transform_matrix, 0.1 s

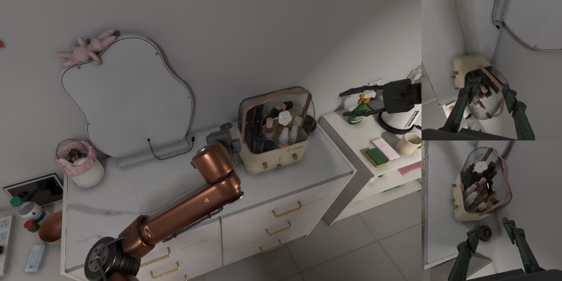R 657 -527 317, 65 44 -62, 69 0 72, 60. L 660 -77 318, 66 -44 -61, 68 0 73, 60. Camera 167 126 969, 60 -16 -78, -32 -95 -5
right matrix: -0.320 0.689 0.650 0.657 0.898 0.003 0.439 -0.527 0.300 0.725 -0.620 0.317; gripper: 0.060
left matrix: 0.320 0.683 0.657 0.660 0.898 0.004 -0.441 -0.077 -0.304 0.731 -0.612 0.318; gripper: 0.060

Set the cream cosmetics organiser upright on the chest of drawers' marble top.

right matrix: -0.322 0.690 0.648 0.655 0.897 0.005 0.441 -0.528 0.301 0.723 -0.621 0.318
left matrix: 0.319 0.686 0.655 0.659 0.898 0.002 -0.440 -0.076 -0.303 0.728 -0.615 0.319
